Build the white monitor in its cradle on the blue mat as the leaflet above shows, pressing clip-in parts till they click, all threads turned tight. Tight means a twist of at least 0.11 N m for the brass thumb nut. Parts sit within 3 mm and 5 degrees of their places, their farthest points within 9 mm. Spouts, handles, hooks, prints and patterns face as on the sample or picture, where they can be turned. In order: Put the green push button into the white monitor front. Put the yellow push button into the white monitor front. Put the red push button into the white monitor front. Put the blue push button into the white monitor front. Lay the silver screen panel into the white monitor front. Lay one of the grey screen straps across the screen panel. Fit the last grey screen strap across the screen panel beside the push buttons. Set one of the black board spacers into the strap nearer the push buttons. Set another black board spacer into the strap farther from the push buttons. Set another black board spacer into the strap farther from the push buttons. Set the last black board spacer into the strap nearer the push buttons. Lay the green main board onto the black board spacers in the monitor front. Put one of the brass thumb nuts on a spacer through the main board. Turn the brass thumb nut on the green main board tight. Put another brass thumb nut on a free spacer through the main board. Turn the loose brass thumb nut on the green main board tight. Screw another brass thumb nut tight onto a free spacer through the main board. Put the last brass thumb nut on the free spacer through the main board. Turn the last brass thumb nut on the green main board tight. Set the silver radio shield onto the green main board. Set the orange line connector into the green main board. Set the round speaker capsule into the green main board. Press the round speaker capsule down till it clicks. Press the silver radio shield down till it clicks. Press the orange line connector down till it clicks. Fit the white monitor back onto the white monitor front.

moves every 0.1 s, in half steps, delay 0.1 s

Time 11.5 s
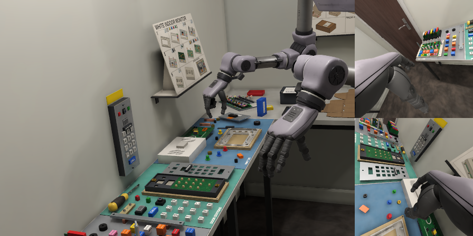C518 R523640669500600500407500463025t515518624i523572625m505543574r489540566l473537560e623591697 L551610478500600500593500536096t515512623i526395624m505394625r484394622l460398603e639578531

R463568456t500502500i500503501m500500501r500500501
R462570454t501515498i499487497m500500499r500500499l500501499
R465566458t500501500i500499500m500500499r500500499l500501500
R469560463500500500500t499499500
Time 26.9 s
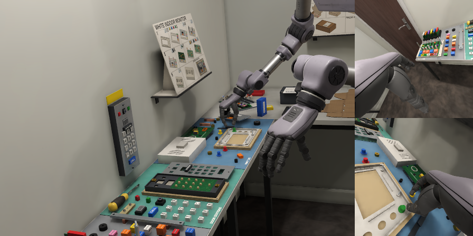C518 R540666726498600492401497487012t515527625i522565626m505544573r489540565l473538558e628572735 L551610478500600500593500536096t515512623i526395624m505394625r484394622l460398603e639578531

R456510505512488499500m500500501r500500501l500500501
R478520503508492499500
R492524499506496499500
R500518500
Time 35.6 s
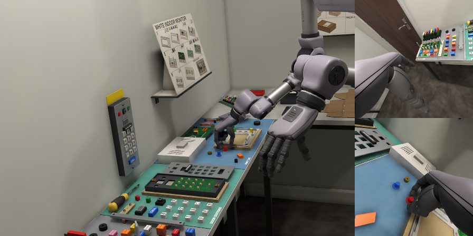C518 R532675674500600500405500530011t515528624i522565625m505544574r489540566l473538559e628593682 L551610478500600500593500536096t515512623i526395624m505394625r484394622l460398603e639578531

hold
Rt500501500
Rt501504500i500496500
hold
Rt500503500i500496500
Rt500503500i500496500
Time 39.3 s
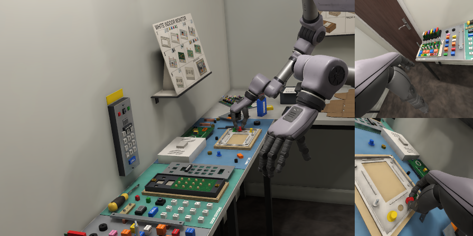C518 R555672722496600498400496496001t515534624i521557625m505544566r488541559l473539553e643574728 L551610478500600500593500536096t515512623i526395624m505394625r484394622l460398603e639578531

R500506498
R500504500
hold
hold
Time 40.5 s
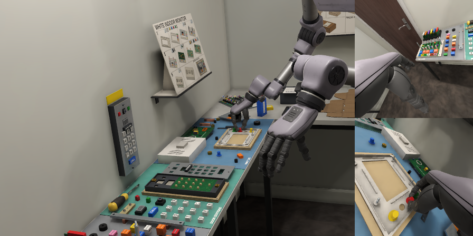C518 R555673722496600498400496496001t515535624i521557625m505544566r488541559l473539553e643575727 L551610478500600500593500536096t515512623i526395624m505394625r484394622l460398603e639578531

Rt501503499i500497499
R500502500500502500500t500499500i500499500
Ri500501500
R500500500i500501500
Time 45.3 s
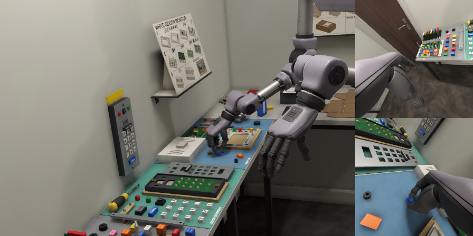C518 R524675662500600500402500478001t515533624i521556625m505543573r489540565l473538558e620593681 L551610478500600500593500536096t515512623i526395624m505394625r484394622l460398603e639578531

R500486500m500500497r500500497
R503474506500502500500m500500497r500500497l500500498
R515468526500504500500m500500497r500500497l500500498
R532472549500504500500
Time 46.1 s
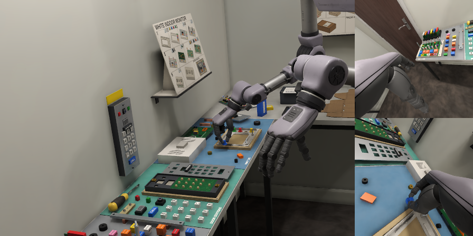C518 R534667678498600499401498483001t514534624i521556626m505544566r488541559l473539553e635590699 L551610478500600500593500536096t515512623i526395624m505394625r484394622l460398603e639577530

R556490584500508502500
R557492586498508500500
R557492586498506500500
R554490584500506502500
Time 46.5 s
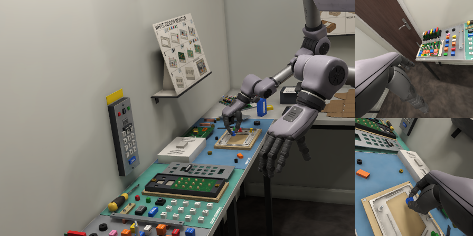C518 R546665696498600498401497489001t514534624i521556626m505544566r488541559l473539553e644581716 L551610478500600500593500536096t515512623i526395624m505394625r484394622l460398603e639578530

R556490584500508502500
R554494580500508502500
R544500567500506502500
R534508550498504502500
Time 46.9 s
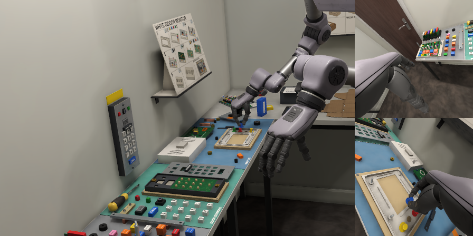C518 R557663714496600499400496494001t514534624i521556626m505544566r488541559l473539553e649570731 L551610478500600500593500536096t515512623i526395624m505394625r484394622l460398603e639577530

R520524530498504500500
R508534513
R500534504
R502530502
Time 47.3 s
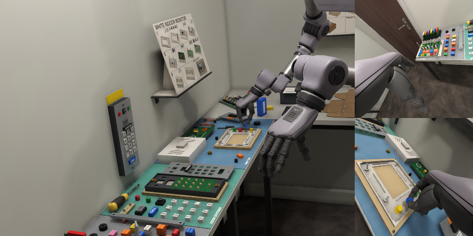C518 R561668719496600498400496496001t514534624i521556626m505544566r488541559l473539553e648570731 L551610478500600500593500536096t515512623i526395624m505394625r484394622l460398603e639578530

R502520500
hold
hold
hold
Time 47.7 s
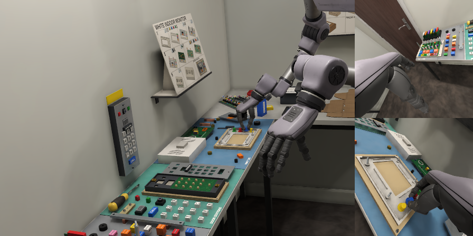C518 R561672719496600498400496496001t514534624i521556626m505544566r488541559l473539553e647572729 L551610478500600500593500536096t515512623i526395624m505394625r484394622l460398603e639578531

R498500498t503506498m500501500r500501499l500501500
R496502498
R498506498
R500508500
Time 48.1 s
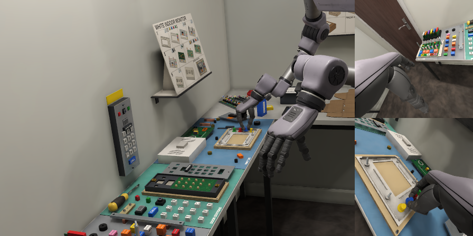C518 R561672719496600498400496496001t516534624i521556626m505544565r488542558l472539553e647573729 L551610478500600500593500536096t515512623i526395624m505394625r484394622l460398603e639578531

R500506500e492500503
Re493498507
hold
R500502500
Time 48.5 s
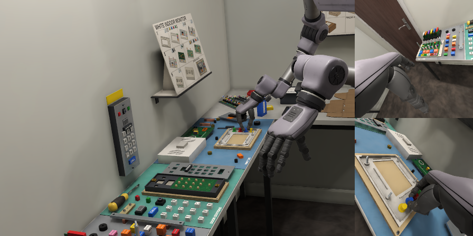C518 R561673719496600498400496496001t516534624i521556626m505544566r488542558l472539553e646573729 L551610478500600500593500536096t515512623i526395624m505394625r484394622l460398603e639577531

hold
R500500500
Rt501505499i500494498
Rt500502500i500498500
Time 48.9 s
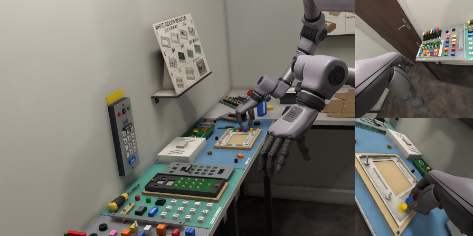C518 R561673719496600498400496496001t516534624i521556626m505544566r488542558l472539553e646573729 L551610478500600500593500536096t515512623i526395624m505394625r484394622l460398603e639577531

R500500500500502500500t500499500i500501500
hold
R500500500500500500500t500499500i500501500
R500498500t500499500i500501500
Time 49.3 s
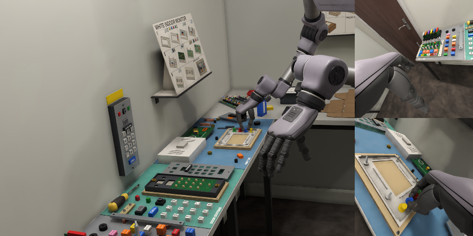C518 R561673719496600498400496497004t515532624i521558626m505544566r488542558l472539553e646573729 L551610478500600500593500536096t515512623i526395624m505394625r484394622l460398603e639577531

R498496500t500497500i500503500
R498486500500500502500t500496500i500504500
R500476500i500505500m500499503r500499503l500499502e515490506
R502464502500498500500t500499500m500499505r500499505l500499504
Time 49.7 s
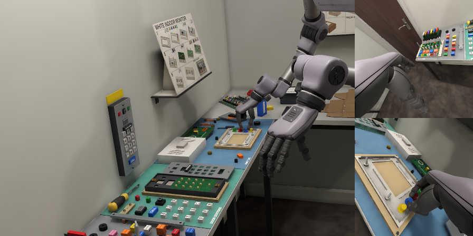C518 R560671719495600498400495496009t515529624i522561626m505544566r488542558l472539553e647571730 L551610478500600500593500536096t515512623i526395624m505394625r484394622l460398603e639578530

R502458498t500501500m500500506r500499505l500499504
R500462500m500500505r500499505l500499504
R500472500
R500486500i500500499m500500502
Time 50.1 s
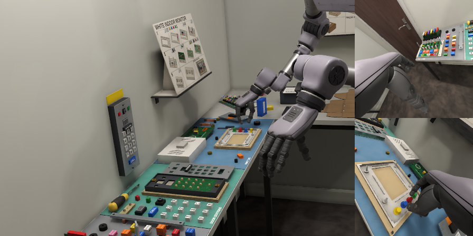C518 R561663719495600498400495495009t515529624i522564626m505544573r489540565l473538558e649566735 L551610478500600500593500536096t515512623i526395624m505394625r484394622l460398603e639578530

Rr500500501
Rm500500501
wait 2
Rt500496501i501506502m500500504
Rt499483502i502519503m500505522
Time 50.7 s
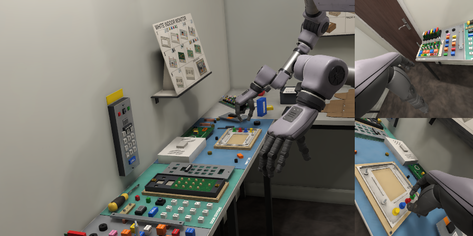C518 R561662719495600498400495495009t515529624i522564625m505543574r489540566l473538559e649566735 L551610478500600500593500536096t515512623i526395624m505394625r484394622l460398603e639578530

Rt500469501i503529501m500529544
Rt500465498i503534497m500554544
Rt500474497m500551526
Ri501512497m500536506
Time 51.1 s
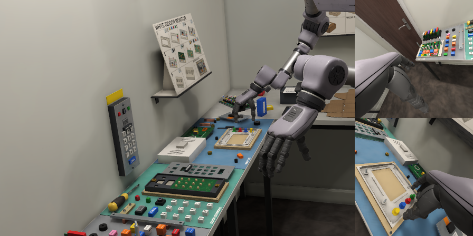C518 R561662719495600498400495495079t515496625i525599626m505582624r489540566l473538559e649566735 L551610478500600500593500536096t515512623i526395624m505394625r484394622l460398603e639578530

Rm500516500
hold
R500500502500502498500t500507501i499495501m500497500
R499500512500508498500t500510502i499491502m500492500
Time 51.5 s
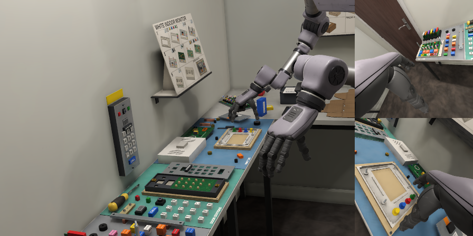C518 R561662719495600498400495496096t515488623i526605624m505606626r489540566l473538559e649566735 L551610478500600500593500536096t515512623i526395624m505394625r484394622l460398603e639578530

R497500525500514500500t500512501i499489501m500489500
R495500543500520500500t500511500i499489500m500489500
R493502557500526498500t500511500i499490500m500489500
R492502567500530496500t500506500i499490500m500489500
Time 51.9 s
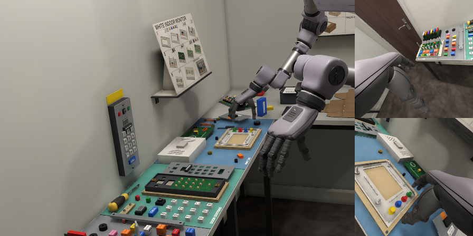C518 R560662726496600498400496507074t515503624i525591626m505593625r489540566l473538559e647564739 L551610478500600500593500536096t515512623i526395624m505394625r484394622l460398603e639578530

R491502574500532496500t500506500i500496500m500495500
R491502576500534498500t500504500i500497500m500495500
R491502578502536498500i500500499m500499500
R493502575502536498500t500506500i500497500m500497500r500500497l500500498
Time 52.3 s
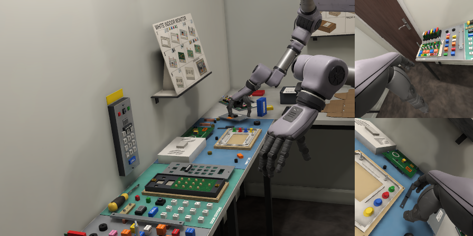C518 R558662742498600498405499532059t515510624i524584626m505584626r489540566l473538559e642561743 L551610478500600500593500536096t515512623i526395624m505394625r484394622l460398603e639578530

R491502576500536498500t500501500i500498500r500500501l500500501
R491502576500536498500t500503500i500498500m500497499r500500501l500500501
R489502576502534496500t500498500i500500499m500500499
R491502576502532496500i500501500m500501500
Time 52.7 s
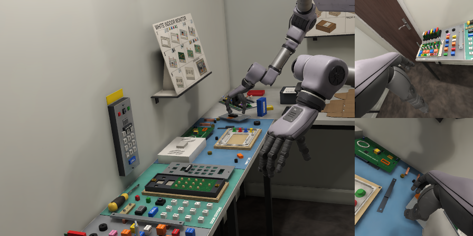C518 R556663758499600498417500555053t515513624i524582625m505581625r489540566l473538559e636560745 L551610478500600500593500536096t515512623i526395624m505394625r484394622l460398603e639578530

R490502572500530498500i500501500
R493508559500526498500
R495516541502520498500
R498524520502512500500
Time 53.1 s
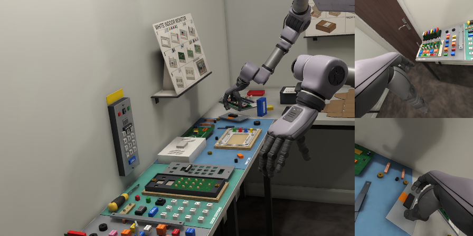C518 R554664772501600498430502572056t515511624i524583625m505583625r489540566l473538560e631562744 L551610478500600500593500536096t515512623i526395624m505394625r484394622l460398603e639578530

R499526506500506500500
R500520500
R498508500502502500500
hold
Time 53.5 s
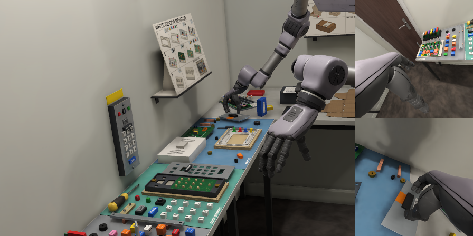C518 R553669774501600498433502575056t515511624i524583625m505583625r489540566l473538560e629567741 L551610478500600500593500536096t515512623i526395624m505394625r484394622l460398603e639578530

R500500500500500500500
hold
hold
R500508498
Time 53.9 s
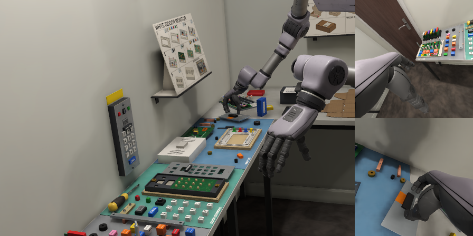C518 R553669774501600498434502575056t515511624i524583625m505583625r489540566l473538560e629567741 L551610478500600500593500536096t515512623i526395624m505394625r484394622l460398603e639578530

R500516498
R500518498
R500516498
hold
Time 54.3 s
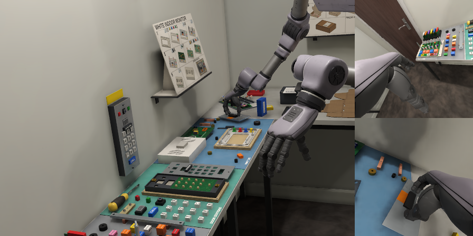C518 R553672774501600498434502575056t515511624i524583625m505583625r489540566l473538560e628570738 L551610478500600500593500536096t515512623i526395624m505394625r484394622l460398603e639578530

hold
Rm500499500
hold
Rt500502500i500498500m500498500
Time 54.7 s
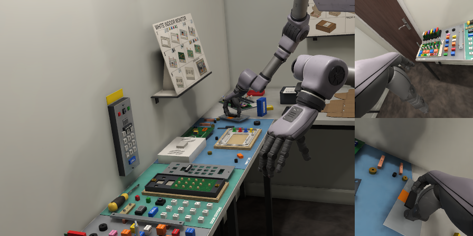C518 R553672774501600498434502575056t515511624i524583625m505582625r489540566l473538560e628570737 L551610478500600500593500536096t515512623i526395624m505394625r484394622l460398603e639578530

Rt500505500i499495500m500495500
Rm500495500
Rt500505500i500495500m500495500
Rt500504500i500495500m500495500
Rt500504500m500495500
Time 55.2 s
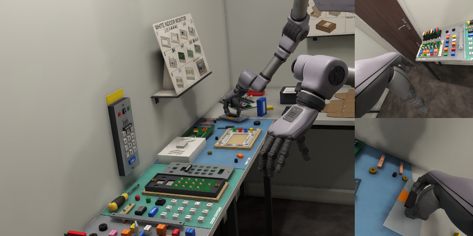C518 R553672774501600498434502575046t515516624i523577625m505577625r489540566l473538560e628570737 L551610478500600500593500536096t515512623i526395624m505394625r484394622l460398603e639578530

Rt500501500i500501500m500499500
Rt501509499i500498500m500497499r500500499l500500499
Rt501516497i500494499m500494498r500500497l500500497
Rt501520495i499490498m500491497
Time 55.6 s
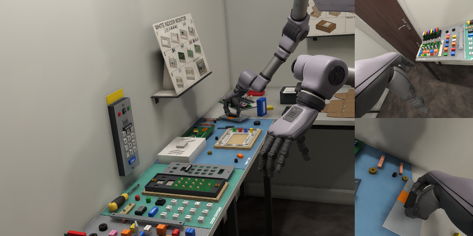C518 R553672774501600498434502575043t515518624i523576625m505576625r489540566l473538559e628570737 L551610478500600500593500536096t515512623i526395624m505394625r484394622l460398603e639578530

R500498500t501519496r500500497
R500484500500498500500t502520496i499489498m500489497r500500497l500500498
R500468498500494500500l500500498
R499468488500486500500r500500497l500500498
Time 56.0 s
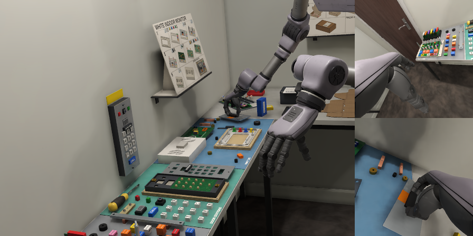C518 R554670773501600498433502574041t515519624i523575625m505575625r489540562l473538556e629567740 L551610478500600500593500536096t515512623i526395624m505394625r484394622l460398603e639578530

R497476472500478500500l500500498
R497488458500472500500r500501497l500501498
R498492452500466500500
R498496450500464500500
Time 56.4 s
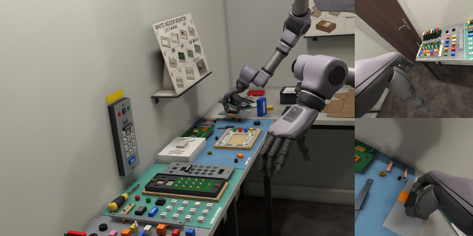C518 R553666767501600499421502561041t515519624i523575625m505575625r488541558l473538553e633563743 L551610478500600500593500536096t515512623i526395624m505394625r484394622l460398603e639578530

R496496450500462500500r500501498l500501498
R496496450500462500500
R496496452498464502500
R498496452498464502500
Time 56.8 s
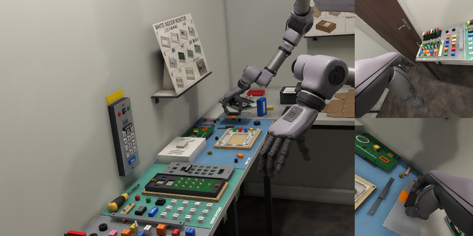C518 R553665756502600500407502537041t515519624i523575625m505575625r488542556l472539551e635563743 L551610478500600500593500536096t515512623i526395624m505394625r484394622l460398603e639578530

R498496450498462500500
R496496450500462500500
R496496450500462500500
R496496450500462500500
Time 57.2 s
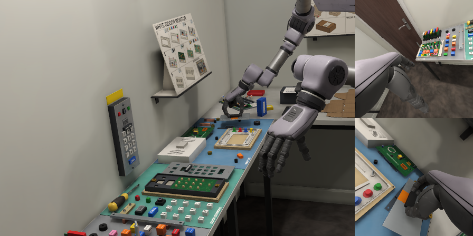C518 R552664746501600500401501510041t515519624i523575625m505575625r488542556l472539551e637563743 L551610478500600500593500536096t515512623i526395624m505394625r484394622l460398603e639578530

R496496450500464500500
R496496450500462500500
R498496450500462500500
R498494450500460500500
